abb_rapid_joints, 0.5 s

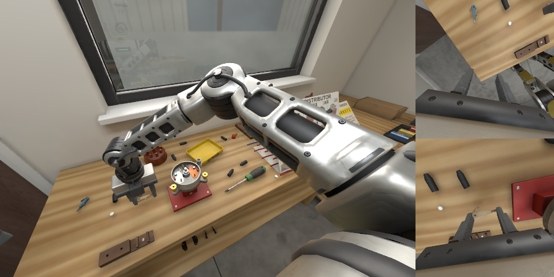R joints 99 -2 -123 78 -73 60 72, 437 40 59, 0 0 -100, 1 -100 0, 51. L joints 112 66 -112 112 -82 85 0, 401 300 187, 0 0 -100, -69 -72 1, 50. Torso joints 479. Base. Head -27 38. Camera 117 -39 505, 71 -35 -61, -45 -89 0
T_ROB_R: MoveAbsJ [98.7,-1.9,-122.9,78.4,-72.9,60.2,72.4], vmax, fine, tool0;
T_ROB_R: g_MoveTo 50.5;
T_ROB_L: MoveAbsJ [112.2,65.8,-112.3,112.0,-82.1,85.0,0.3], vmax, fine, tool0;
T_ROB_L: g_MoveTo 50.0;
Set_torso [479.0];
Set_base [0.0,0.0,0.0];
Set_head [-26.6,37.9];

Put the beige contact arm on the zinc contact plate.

T_ROB_R: MoveAbsJ [103.2,3.0,-118.1,83.5,-71.9,65.4,51.2], vmax, fine, tool0;
T_ROB_R: g_MoveTo 40.6;
